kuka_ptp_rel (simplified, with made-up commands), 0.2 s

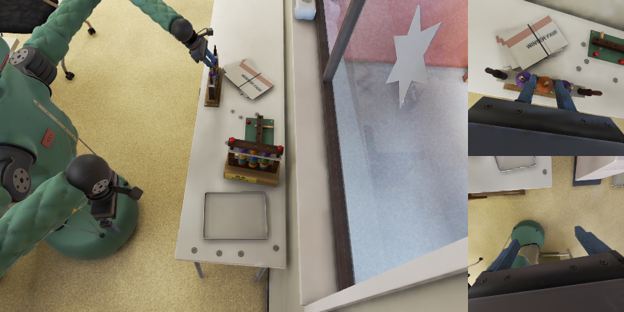R joints 7 118 21 128 129 -92 42, 470 -402 385, 0 0 -100, 0 -100 0, 110. L joints 108 68 -105 119 71 -62 48, 771 347 156, 57 -9 -82, -16 -99 0, 37. Torso joints 452. Base. Camera 731 -736 1221, 7 49 -87, 99 -10 3

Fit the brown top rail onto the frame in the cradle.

L: PTP_REL {A1 0.62, A2 0.73, A3 0.70, A4 0.84, A5 0.79, A6 -1.05, A7 -0.30}
